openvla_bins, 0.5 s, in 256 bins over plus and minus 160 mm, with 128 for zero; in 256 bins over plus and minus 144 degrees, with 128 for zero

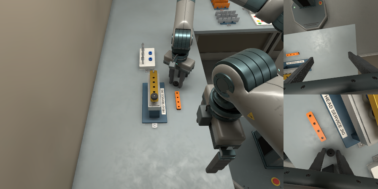R 169 -57 931, 5 60 80, -80 -45 40, 40. L 171 127 499, 6 60 79, -1 80 -61, 128. Base. Camera 729, -5 -61 -79

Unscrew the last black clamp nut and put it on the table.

127 119 117 128 129 129 79 128 128 128 128 128 128 255 128 128 128
